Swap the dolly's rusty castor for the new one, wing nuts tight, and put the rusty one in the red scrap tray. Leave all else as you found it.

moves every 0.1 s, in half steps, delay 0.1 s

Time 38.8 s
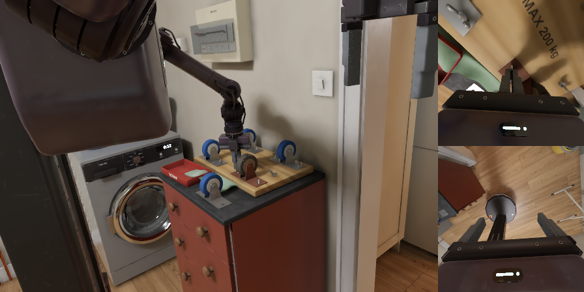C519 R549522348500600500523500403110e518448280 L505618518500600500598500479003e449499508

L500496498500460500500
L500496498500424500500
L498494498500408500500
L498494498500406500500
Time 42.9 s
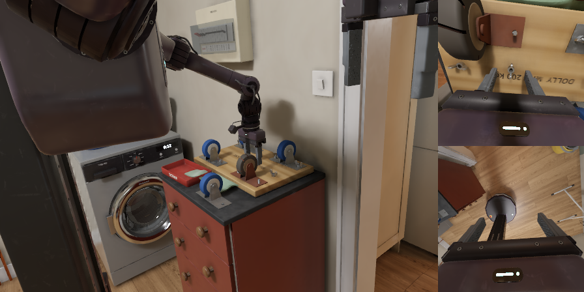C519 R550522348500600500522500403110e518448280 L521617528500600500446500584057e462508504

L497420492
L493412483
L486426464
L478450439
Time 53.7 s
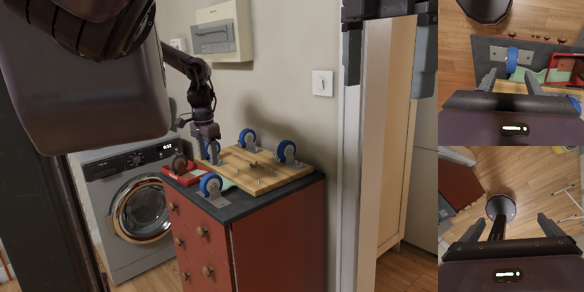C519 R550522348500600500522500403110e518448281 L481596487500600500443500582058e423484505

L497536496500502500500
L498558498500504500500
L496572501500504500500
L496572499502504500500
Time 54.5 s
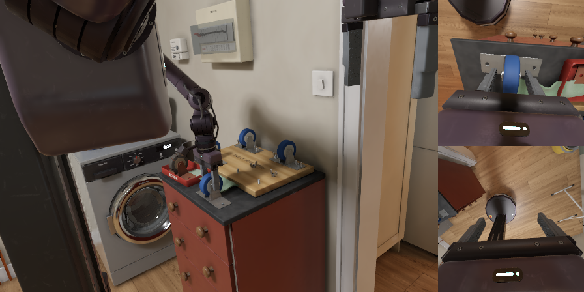C519 R550522348500600500523500403110e518448281 L481619487500600500446500584058e434493507

hold
hold
L500498498500500500460
L500498498500500500460
L500498498500500500460
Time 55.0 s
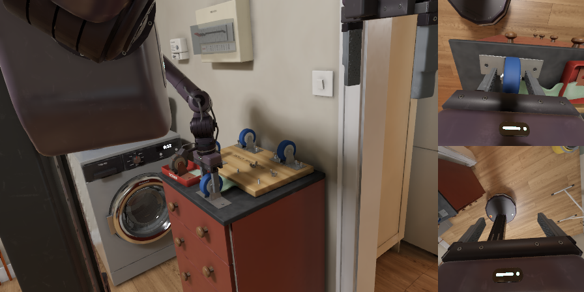C519 R550522348500600500522500403110e518448281 L481620487500600500446500584058e435494507

hold
L498498498500500500460
L498498498500500500490
L498496498500500500490
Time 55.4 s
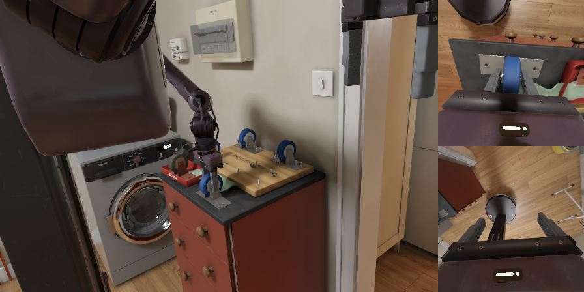C519 R550522348500600500522500403110e518448281 L481620487500600500446500584041e435494507

L498484498500500500490
L500466498
L500446498
L499428496
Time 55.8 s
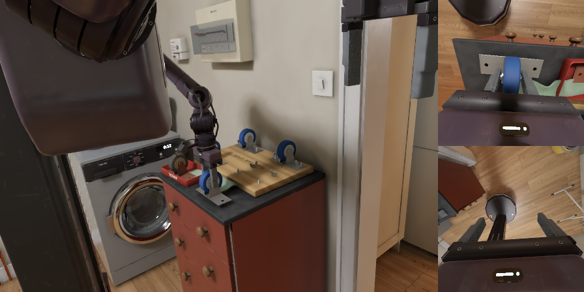C519 R550522348500600500523500403110e518448281 L481616487500600500446500584041e433492507

L499410496
L500400498e454474490
L511402504
L529412513
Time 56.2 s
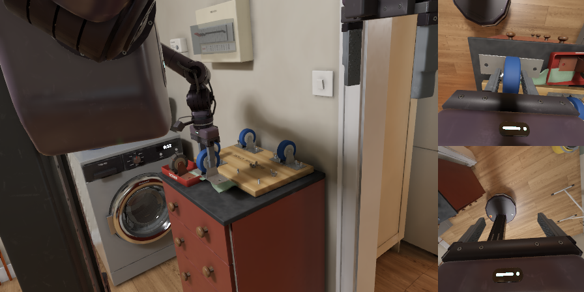C519 R549522348500600500523500403110e518448281 L481596487500600500446500584041e423485505

L552444530
L578474542500502500500
L593490547
L591496548
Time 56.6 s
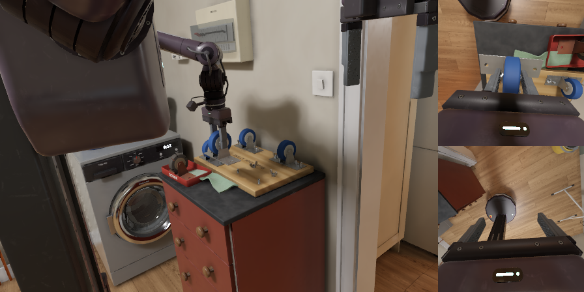C519 R549522348500600500522500403110e518448281 L495586494500600499447500585041e426486506

L585496545
L576494540
L558494529
L538494518502500500500
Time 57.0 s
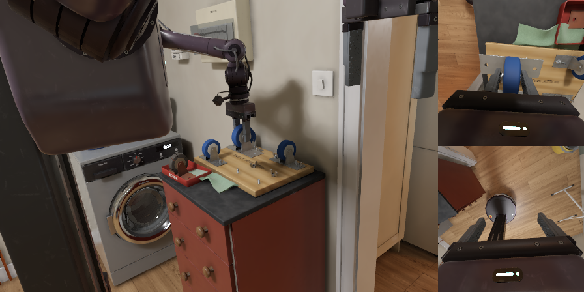C519 R550522348500600500523500403110e518448280 L513586505500600499447500585041e442493508

L517496507
L504496501
hold
hold
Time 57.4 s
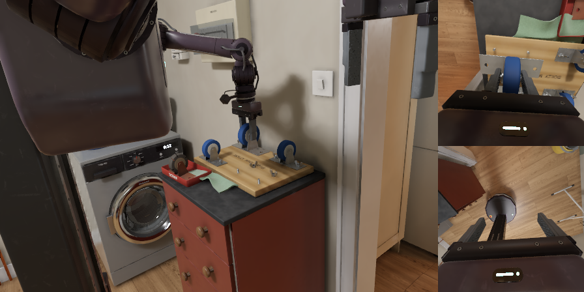C519 R550522348500600500523500403110e518448280 L517586507500600500447500585041e447494508

hold
hold
L497494496
hold
L497494496
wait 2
L490508491
L482522487
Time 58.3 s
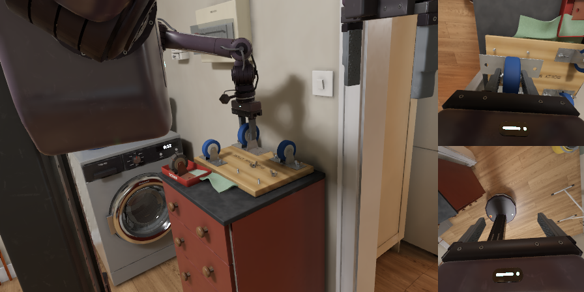C519 R550522348500600500522500403110e518448280 L517586507500600500447500585041e447494508

L480540487
L484556490
L491564493
L497560494
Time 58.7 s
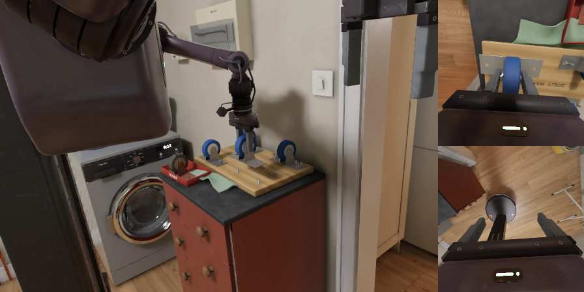C519 R549522348500600500522500403110e518448280 L513597505500600500447500585041e446496508

L497546496
L498528498
L498510498
L497498496
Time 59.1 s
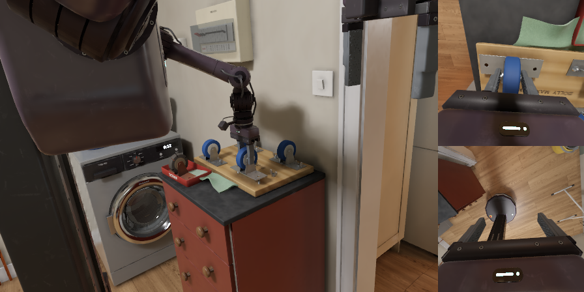C519 R550523348500600500523500403110e518448280 L513607505500600500447500585041e449500508

hold
hold
L500502498e510496500
L500508498
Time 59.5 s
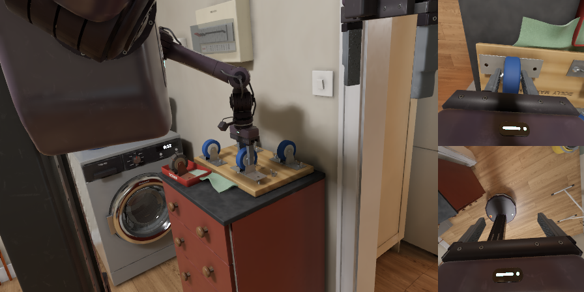C519 R550522348500600500522500403110e518448280 L513607505500600500447500585041e449500508

L500508498500498498500
L497508496
L495510497500498500500
hold
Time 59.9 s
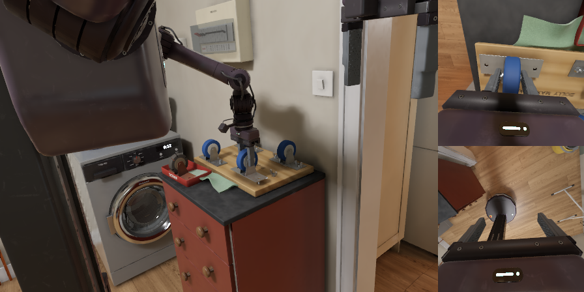C519 R549522347500600500522500403110e518448280 L514609505500600500447500585041e450499508

hold
L497502496
L495496497
L495494497
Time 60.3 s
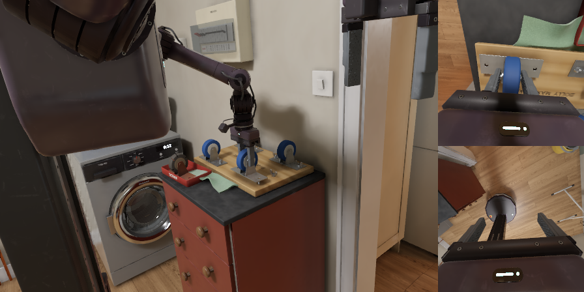C519 R550523348500600500522500403110e518448281 L514609505500600500447500585041e451500508

L495494497
L495500497
L497506496
L499504496
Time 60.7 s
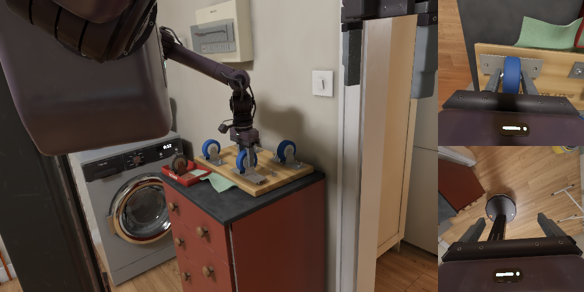C519 R549522348500600500522500403110e518448280 L513610505500600500446500584041e450500508

hold
L498496498
hold
hold
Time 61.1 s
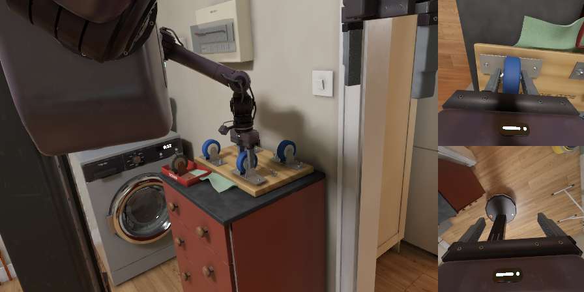C519 R550522348500600500522500403110e518448280 L513610504500600500446500584041e451500508

hold
L498502498
L500508498
L499510496
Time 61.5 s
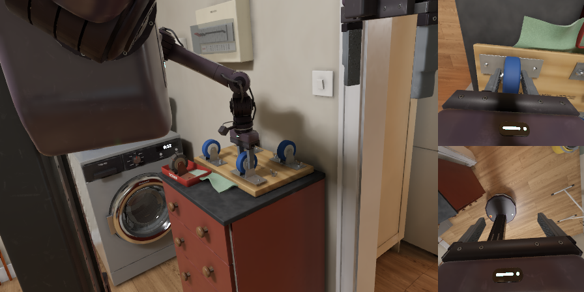C519 R549522348500600500522500403110e518448280 L513611505500600500446500584041e451500507

L499508496
hold
hold
hold
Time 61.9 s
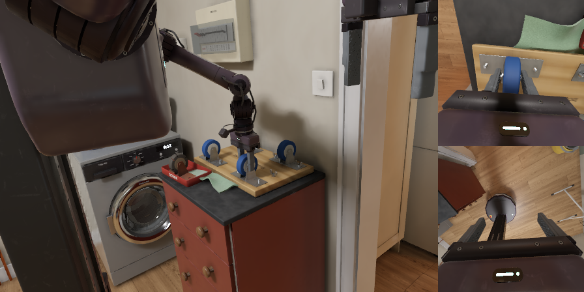C519 R550522348500600500523500403110e518448280 L513613504500600500446500584041e452501507

hold
L498502498500500500517
hold
hold
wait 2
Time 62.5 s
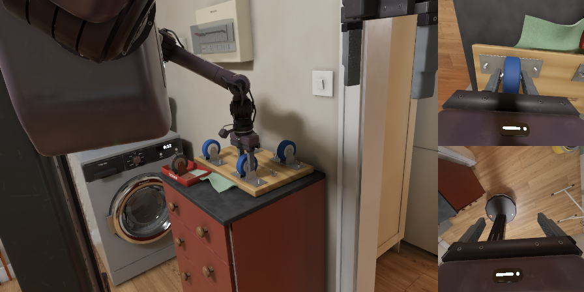C519 R549522348500600500522500403110e518448281 L513613504500600500446500584041e452501507

hold
hold
L497496496
L497488496500502500500
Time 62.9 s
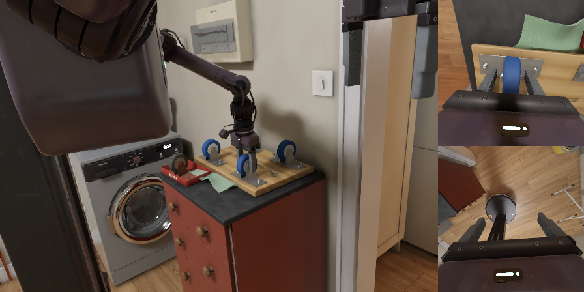C519 R550522348500600500523500403110e518448281 L513614504500600500446500584058e452501507

L500472498500506500500
L502452498500516500500
L504432497500532500500
L522430496500548500500
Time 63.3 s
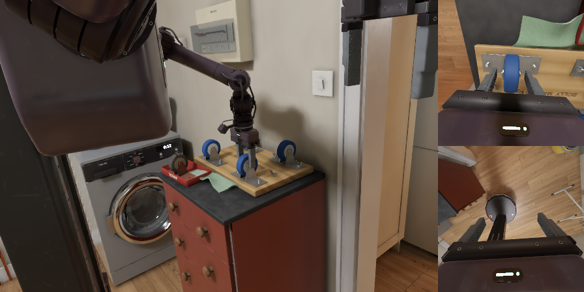C519 R550522348500600500522500403110e518448280 L513608504500600500452500588058e450499508

L552446495500558500500
L576468493500558500500
L584486494502550500500
L572496496502538500500
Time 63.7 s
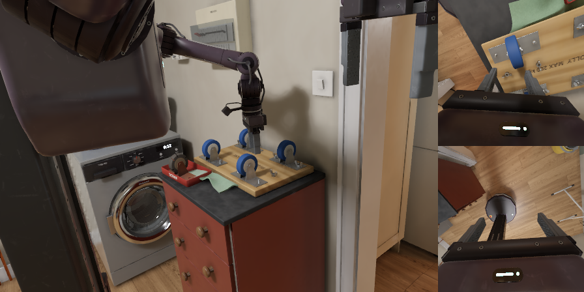C519 R549522348500600500522500403110e518448281 L524596504500600499491501600058e456498507

L550498496500526500500
L526498496500516500500
L506496497
hold
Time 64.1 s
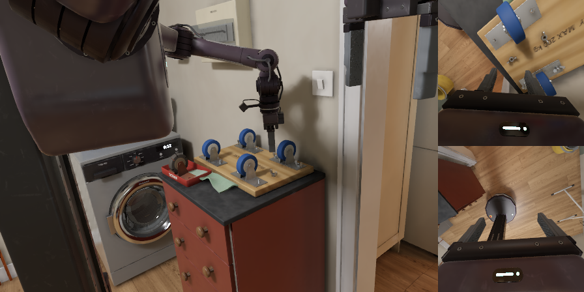C519 R550523348500600500523500403110e518448280 L536596503500600499513501599058e467501505

L498498498
hold
L500504498500508500472
L500514498500522500500e512498496
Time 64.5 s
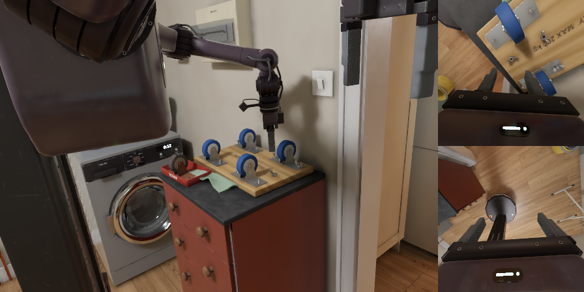C519 R549522348500600500522500403110e518448280 L536596504500600500513500599058e467501505

L498528498502540500500
L498542498502556500500
L496552499500568500500
L498556500500576500500
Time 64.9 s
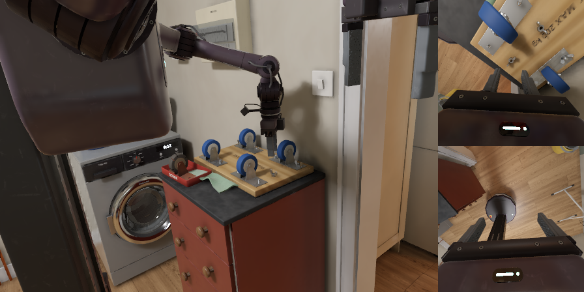C519 R550522348500600500522500403110e518448280 L536602504500600500541500591036e469502504

L500554500500574498500
L500548498500562498500
L498540498502544500500
L498530498502520500500
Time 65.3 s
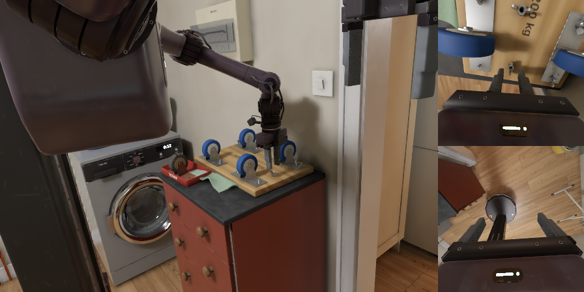C519 R550522348500600500522500403110e518448280 L537615504500600500582500557030e473506501

L497518496
hold
L498498498500500500500
hold
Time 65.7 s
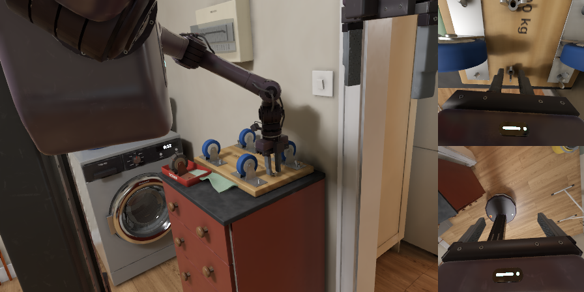C519 R550522348500600500522500403110e518448280 L536620504500600500587500549030e475508500

hold
L498498498500500498470
hold
hold
hold
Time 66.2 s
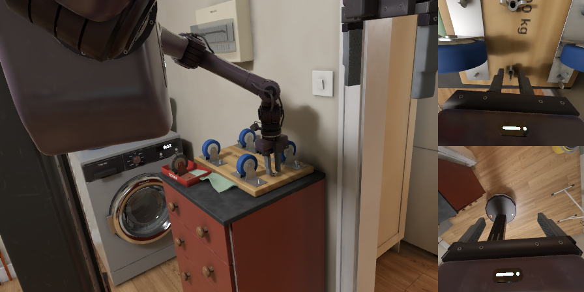C519 R550522348500600500522500403110e518448280 L536620504500600500587500549024e474508500

hold
hold
hold
hold
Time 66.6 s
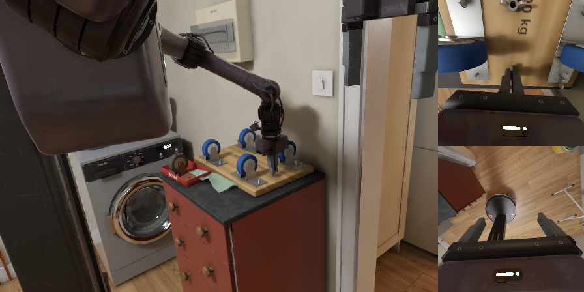C519 R550522348500600500522500403110e518448280 L536620504500600500587500549003e474508500

L498480498
L495462495
L476458480e482474515
L455466463
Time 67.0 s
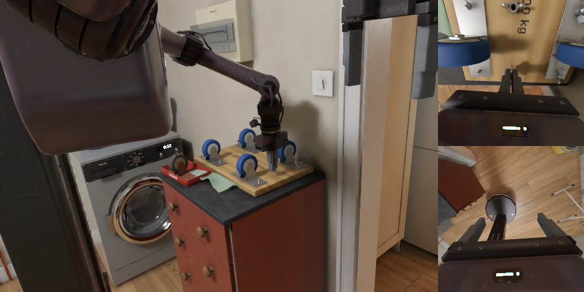C519 R550523348500600500522500403110e518448280 L536615503501600500587499549003e473506502

L441480451
L438494448
L455506461
L476512478
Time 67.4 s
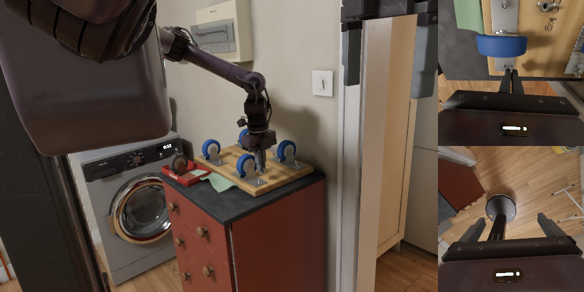C519 R549522348500600500523500403110e518448280 L524611493501600500587499549003e463501506

L490510489
hold
hold
L496498499
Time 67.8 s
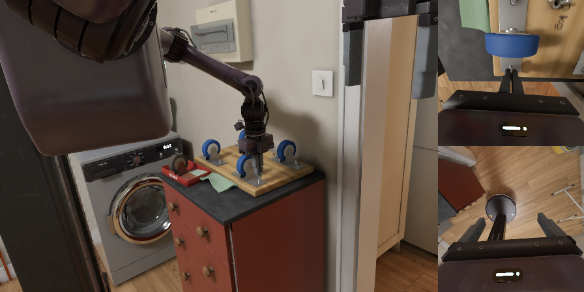C519 R550523348500600500522500403110e518448281 L522613491500600500587500549003e461502506

hold
hold
hold
hold
hold
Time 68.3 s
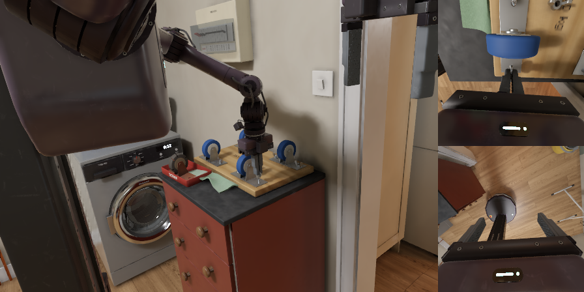C519 R549522348500600500522500403110e518448280 L521613492501600500587500549003e461502506

L498498498
hold
hold
L498502498
L498508498500494502500
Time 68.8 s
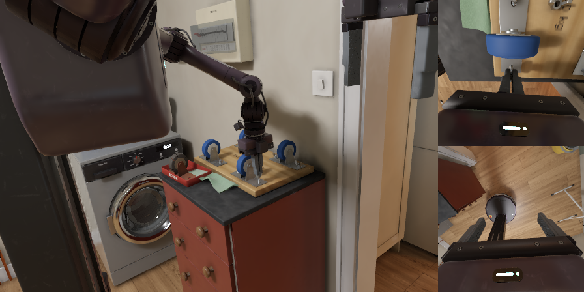C519 R550522348500600500523500403110e518448280 L522613492501600500587500549003e461502506

L498508498500454502500
L500506498502412500500
L498504498502396500500
L497504496500392500500
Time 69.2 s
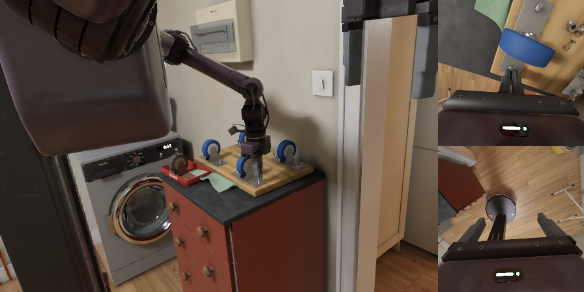C519 R550522348500600500522500403110e518448280 L522615492500600501557500582003e462504505

L498504498500392498500e504508497
L498504498500400498500
L498500498500438500500
hold
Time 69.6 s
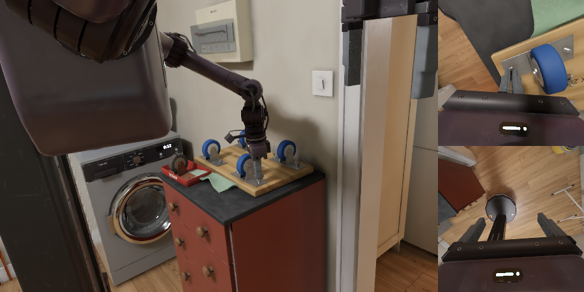C519 R550522348500600500522500403110e518448280 L521617491500600500485500599003e461506505

L498498498500496500500
hold
hold
L498500498
L498504498
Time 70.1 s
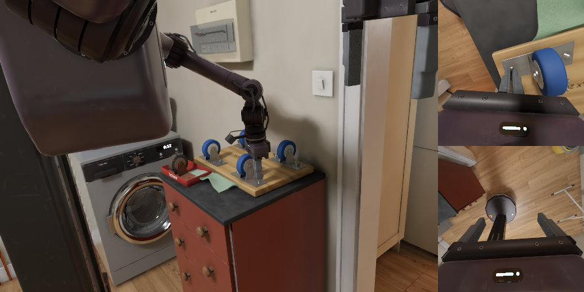C519 R550522348500600500522500403110e518448280 L521617491500600500480500598003e460506505

L498506498
L496504499500508502500
L498502498500550502500
L498502498500596500500
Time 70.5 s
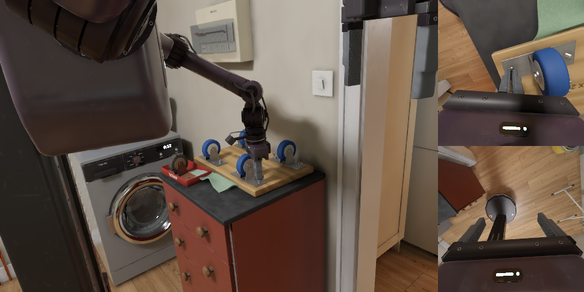C519 R550522348500600500522500403110e518448280 L522618492500600500483500598003e461506505

L498502498500614500500
L498502498500618502500e516488499
L498502498500618500500
L498502498500618500500
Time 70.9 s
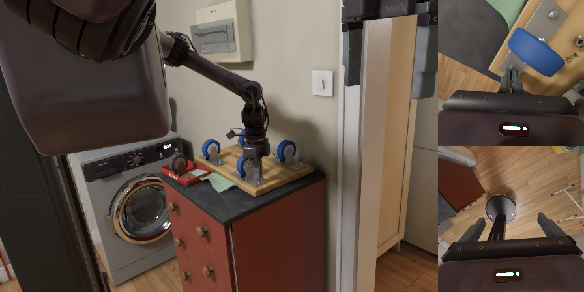C519 R550522348500600500522500403110e518448281 L522618492500600500558500581003e462505505

L498502498500618500500
L498502498500610500500
L498502498502568500500
L498502498500524500500
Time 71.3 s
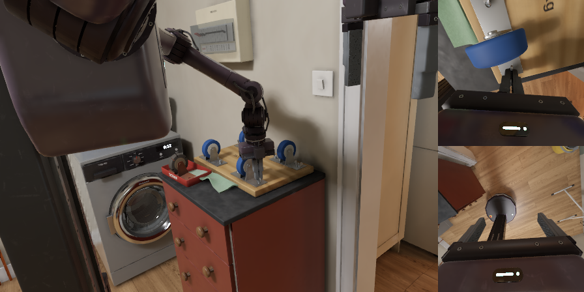C519 R550522348500600500522500403110e518448281 L522618492500600500600500508003e464503505

L498502498500506500500
hold
L498502498500500500539
hold
hold
